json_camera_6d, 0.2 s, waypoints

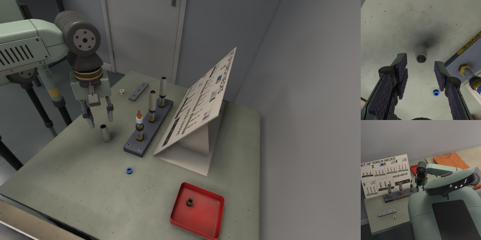R -243 -8 537, -14 69 71, 91 -20 36, 42. Base. Camera 526, 14 -69 -71
{"arm": {"position": [-0.243, -0.008, 0.537], "rotation": [-0.392, -0.698, 0.599, 0.910, -0.198, 0.364], "gripper": 0.042}, "base": [0.000, 0.000, 0.000]}

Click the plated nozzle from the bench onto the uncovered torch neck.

{"arm": {"position": [-0.247, 0.013, 0.561], "rotation": [-0.395, -0.700, 0.595, 0.909, -0.202, 0.366], "gripper": 0.042}, "base": [0.000, 0.000, 0.000]}
